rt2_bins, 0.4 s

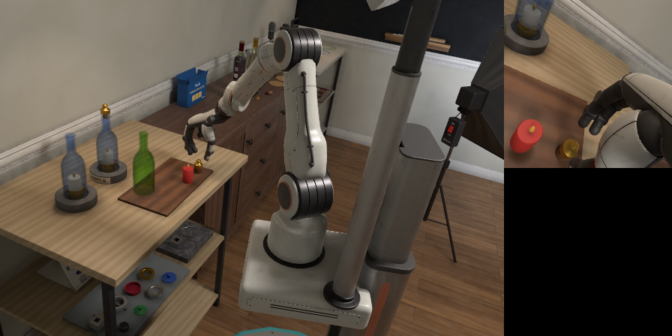R 426 -468 93, -1 -1 -100, 87 -50 0, 48, tips 21 32 177, 34 101 178, 9 101 178, -14 57 93, -31 56 84. Base. Camera 154 960 864, 4 -87 -49, -99 -11 11

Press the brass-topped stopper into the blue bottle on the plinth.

0 130 128 98 128 128 128 165 128 128 128 128 128 128 128 128 128 128 128 128 128 128 128 128 128 128
